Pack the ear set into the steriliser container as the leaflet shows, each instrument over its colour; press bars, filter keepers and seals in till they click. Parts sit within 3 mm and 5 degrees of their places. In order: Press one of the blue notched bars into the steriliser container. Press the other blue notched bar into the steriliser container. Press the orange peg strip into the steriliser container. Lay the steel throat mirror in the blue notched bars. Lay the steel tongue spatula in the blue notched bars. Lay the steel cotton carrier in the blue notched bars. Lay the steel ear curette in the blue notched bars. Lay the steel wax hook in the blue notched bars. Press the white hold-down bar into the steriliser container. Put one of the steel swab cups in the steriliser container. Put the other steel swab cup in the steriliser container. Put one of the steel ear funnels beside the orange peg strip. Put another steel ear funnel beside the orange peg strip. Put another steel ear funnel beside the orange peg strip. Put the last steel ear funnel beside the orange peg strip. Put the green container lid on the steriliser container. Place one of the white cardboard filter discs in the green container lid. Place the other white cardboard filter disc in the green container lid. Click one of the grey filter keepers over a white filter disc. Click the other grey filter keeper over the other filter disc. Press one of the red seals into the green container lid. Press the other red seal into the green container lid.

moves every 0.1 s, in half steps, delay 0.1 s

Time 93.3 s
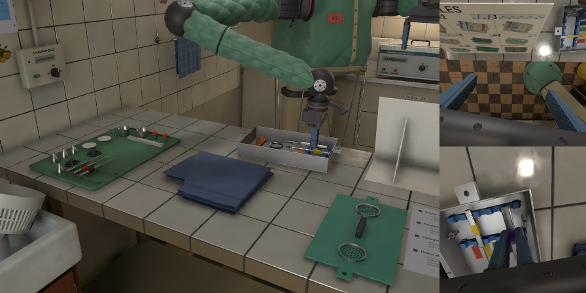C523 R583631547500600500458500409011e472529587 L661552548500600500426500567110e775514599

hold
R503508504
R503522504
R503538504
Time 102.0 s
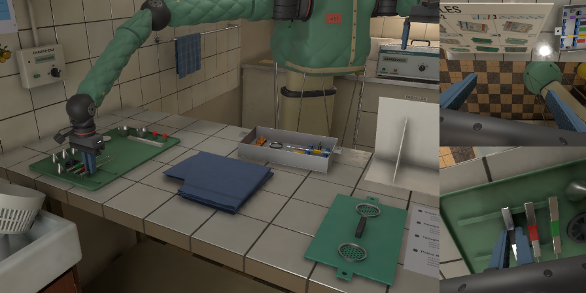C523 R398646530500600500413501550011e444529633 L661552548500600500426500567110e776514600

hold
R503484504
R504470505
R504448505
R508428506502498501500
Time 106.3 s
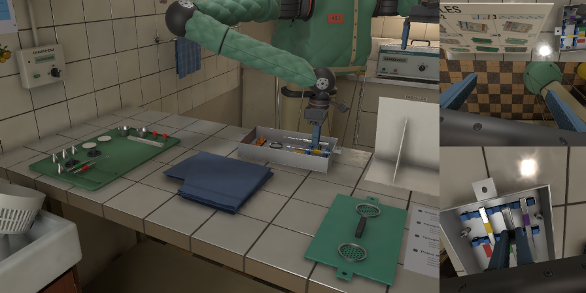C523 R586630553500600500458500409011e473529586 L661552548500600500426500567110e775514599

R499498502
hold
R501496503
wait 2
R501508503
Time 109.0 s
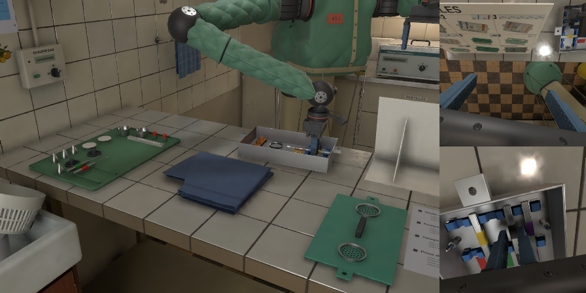C523 R586640553500600500458500409016e475533585 L661552548500600500426500567110e775514599

R475420501499506502516
R441442497500514500500
R409468494500522500500
R386484491500530500500
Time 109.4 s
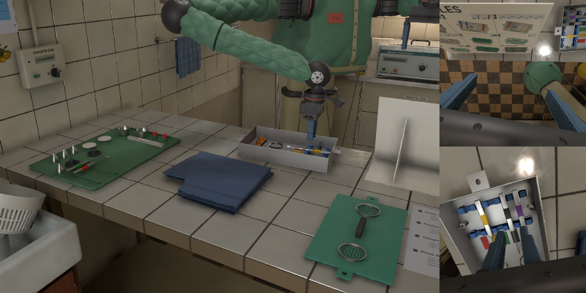C523 R579625553500600500454500411032e467527593 L661552548500600500426500567110e775514599

R378494489500532500500e440494586
R373498489500532500500e447492585
R375496490500530500500
R379496490499530502500
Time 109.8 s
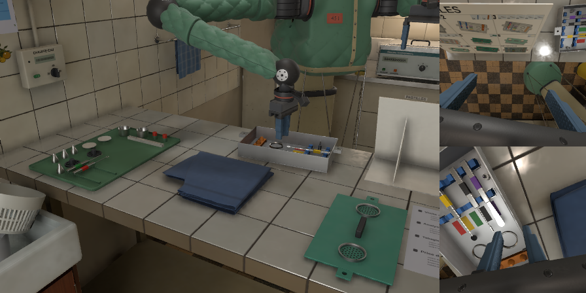C523 R553623550501600500434500424032e452525614 L660552548500600500426500567110e775514599

R375496490499532502500
R375496490500530500500
R375498490502530501500
R378498489501530503500
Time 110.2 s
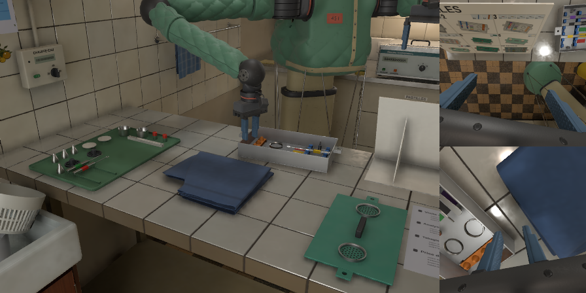C523 R525623547501600500419500442032e443526635 L661552548500600500426500567110e775514599

R373496489499532502500
R375498490499532502500
R375498490499532502500
R377498491500530500500
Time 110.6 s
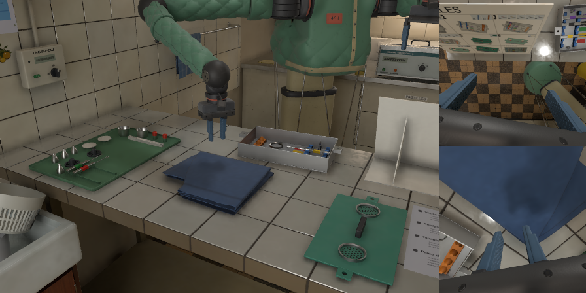C523 R498623544500600500407500462032e439525649 L661552548500600500426500567110e775514599

R373500489500530500500e495506522 Le491504491
R377502491499530502500
R378500489499532502500
R374504492499532502500
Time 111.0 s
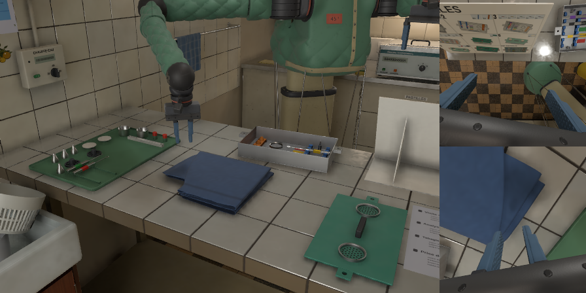C523 R471624542501600500401501484032e437526657 L661552548500600500426500567110e775514599

R375504490499532502500
R377504491499530502500
R377506491499530502500
R375506490499532502500
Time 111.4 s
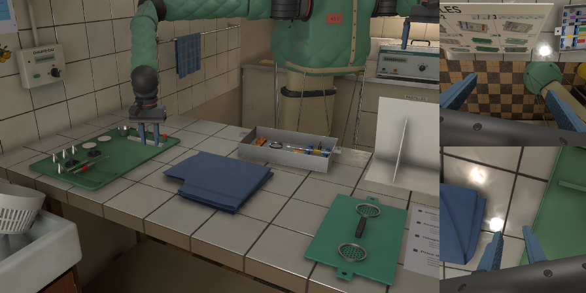C523 R443626539501600500400501508032e437525658 L661552548500600500426500567110e776514600

R375506490499532502500
R379506490499530502500
R379506490499530502500
R386506489499528502500
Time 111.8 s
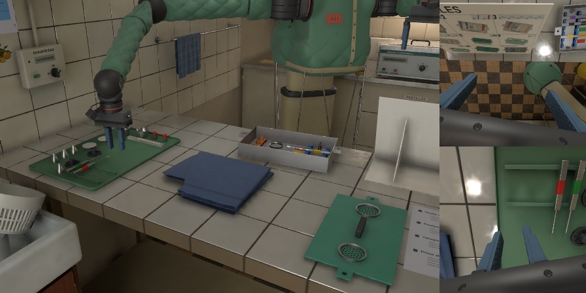C523 R416628536500600500405500531032e438525653 L661552548500600500426500567110e776514600

R403508491499524502500
R427516494499518502500e519510427
R452524498499512502500e520508430 Le488500492
R479522498499506502500
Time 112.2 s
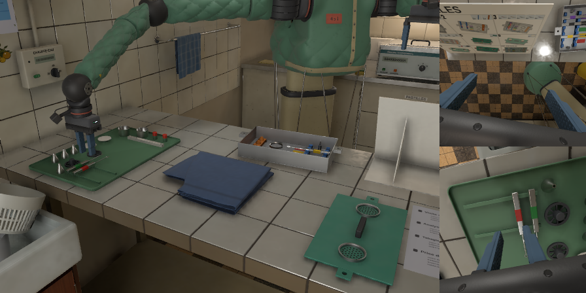C523 R394632534501600500412501548032e440527643 L661552548500600500426500567110e776514600

R493516501
R501508503
hold
hold
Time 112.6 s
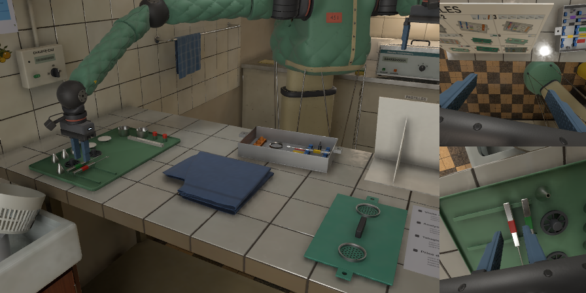C523 R390636534500600500414500550032e442527639 L661552548500600500426500567110e776514600

hold
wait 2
R504494505
hold
hold
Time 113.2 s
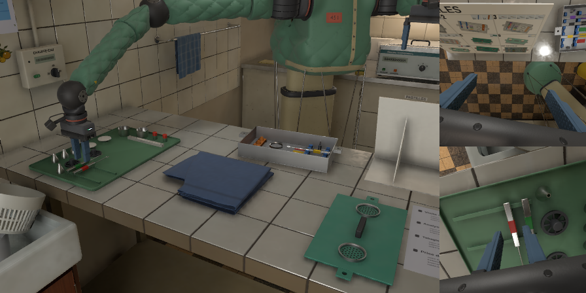C523 R391636534500600500414500550032e442527639 L661552548500600500426500567110e776514600

hold
R504494502500500500488
hold
hold
hold
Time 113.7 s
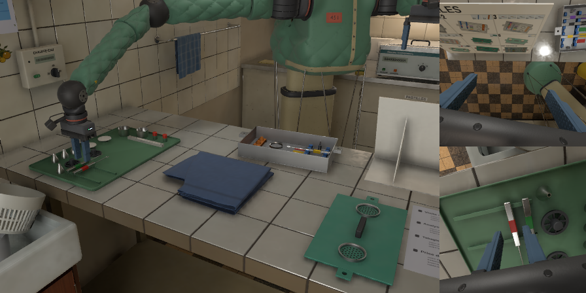C523 R391636534500600500414500550032e442527639 L661552548500600500426500567110e776514600

hold
hold
R503500504
R503506504
